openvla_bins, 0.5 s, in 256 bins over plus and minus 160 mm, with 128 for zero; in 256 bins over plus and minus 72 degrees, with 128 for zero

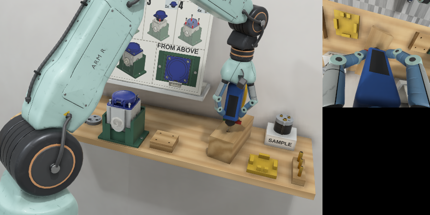R 197 5 993, -7 89 45, -80 -32 50, 42, tips 0 -28 146, 26 15 147, -25 14 147. Base. Camera 591, 6 -89 -46

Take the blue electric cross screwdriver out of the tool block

129 108 118 128 128 128 48 128 128 128 128 128 128 128 129 128 128 128 128
